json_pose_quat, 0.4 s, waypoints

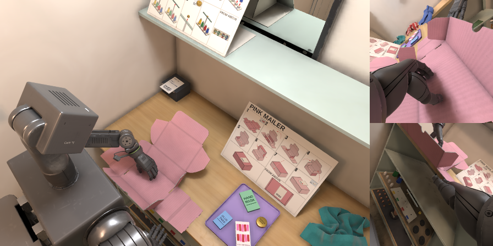R 181 -67 806, 20 12 -97, 83 50 23, 25, tips 47 87 63, 22 120 82, 3 129 85, -15 119 85, -34 104 71. L 348 186 865, -4 -2 -100, -27 96 -1, 49, tips 12 -8 104, 18 -70 105, 3 -71 105, -10 -71 102, -23 -73 92. Base. Camera 31 -453 2052, 42 49 -77, 76 -65 0
{"right": {"position": [0.181, -0.067, 0.806], "rotation": [0.057, 0.489, 0.865, 0.102], "gripper": 0.025, "thumb": [0.047, 0.087, 0.063], "index": [0.022, 0.120, 0.082], "middle": [0.003, 0.129, 0.085], "ring": [-0.015, 0.119, 0.085], "little": [-0.034, 0.104, 0.071]}, "left": {"position": [0.348, 0.186, 0.865], "rotation": [0.020, 0.136, -0.991, 0.010], "gripper": 0.049, "thumb": [0.012, -0.008, 0.104], "index": [0.018, -0.070, 0.105], "middle": [0.003, -0.071, 0.105], "ring": [-0.010, -0.071, 0.102], "little": [-0.023, -0.073, 0.092]}, "base": [0.000, 0.000, 0.000]}

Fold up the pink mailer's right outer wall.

{"right": {"position": [0.181, -0.065, 0.800], "rotation": [0.063, 0.496, 0.860, 0.106], "ring": [-0.015, 0.121, 0.082], "little": [-0.033, 0.104, 0.071]}, "left": {"position": [0.345, 0.186, 0.853], "rotation": [0.027, 0.134, -0.991, 0.005], "gripper": 0.054, "thumb": [0.011, -0.009, 0.104], "middle": [0.003, -0.080, 0.108]}}
